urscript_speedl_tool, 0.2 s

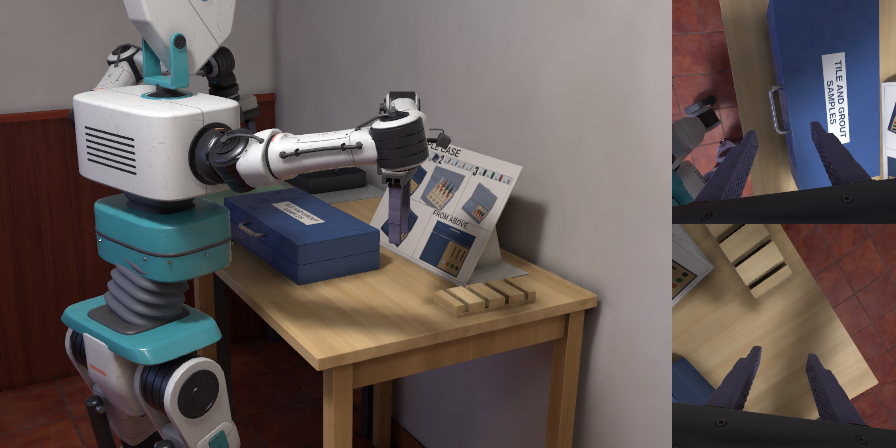R 130 567 1708, 0 100 0, -29 0 -96, 60. L -220 513 2018, 18 98 10, 85 -20 48, 70. Base. Camera 744, 0 31 95, 100 0 0

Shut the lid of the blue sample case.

halt
